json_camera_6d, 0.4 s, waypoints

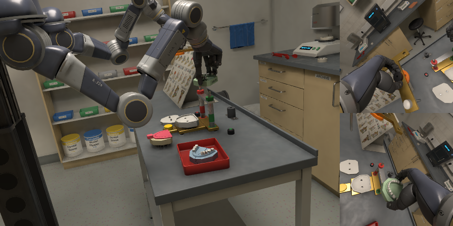R 121 -118 919, 14 94 31, 52 -33 79, 73, tips 15 3 125, 23 91 125, 7 91 125, -10 43 56, -22 42 51. L 29 -277 1147, 13 94 31, -97 18 -14, 23, tips 15 -26 125, 25 -64 126, 6 -64 125, -10 -43 56, -22 -42 51. Base. Camera 393, -13 -94 -31
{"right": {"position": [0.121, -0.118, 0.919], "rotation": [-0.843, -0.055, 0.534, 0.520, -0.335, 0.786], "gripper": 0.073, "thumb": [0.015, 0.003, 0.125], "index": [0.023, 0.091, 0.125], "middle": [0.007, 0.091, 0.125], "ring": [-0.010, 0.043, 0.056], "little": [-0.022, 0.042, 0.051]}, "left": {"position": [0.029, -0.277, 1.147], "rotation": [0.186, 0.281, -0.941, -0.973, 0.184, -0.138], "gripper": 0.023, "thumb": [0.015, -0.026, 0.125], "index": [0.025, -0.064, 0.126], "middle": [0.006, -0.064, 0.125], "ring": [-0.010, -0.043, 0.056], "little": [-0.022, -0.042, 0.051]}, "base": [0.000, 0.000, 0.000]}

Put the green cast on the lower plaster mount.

{"right": {"position": [0.084, -0.116, 0.955], "rotation": [-0.985, 0.089, 0.146, 0.110, -0.324, 0.940], "gripper": 0.058, "thumb": [0.016, 0.024, 0.124], "index": [0.022, 0.079, 0.126], "middle": [0.006, 0.080, 0.124], "ring": [-0.010, 0.043, 0.056], "little": [-0.022, 0.042, 0.051]}, "left": {"position": [0.029, -0.277, 1.146], "rotation": [0.186, 0.282, -0.941, -0.973, 0.185, -0.137], "gripper": 0.009, "thumb": [0.017, -0.045, 0.119], "index": [0.023, -0.054, 0.123], "middle": [0.005, -0.056, 0.122], "ring": [-0.011, -0.044, 0.055], "little": [-0.021, -0.041, 0.051]}, "base": [0.000, 0.000, 0.000]}
